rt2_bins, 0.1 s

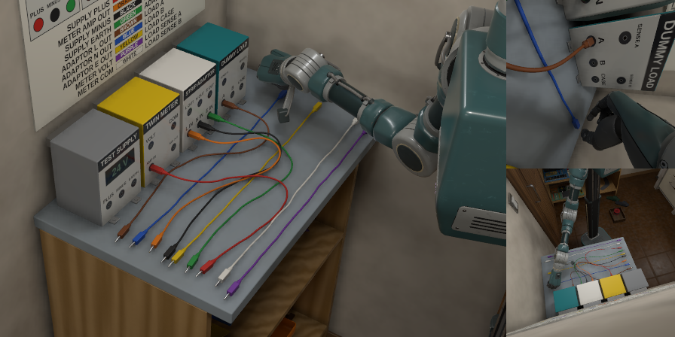R 416 -678 38, -19 -69 -70, 96 -28 2, 8, tips 16 31 124, 16 64 125, 6 44 74, -10 40 66, -22 39 59. Base. Camera 216 921 1104, 12 -76 -63, -98 -20 6

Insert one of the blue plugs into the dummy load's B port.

0 129 128 122 128 128 128 236 128 128 128 128 128 128 128 128 128 128 128 128 128 128 128 128 128 128
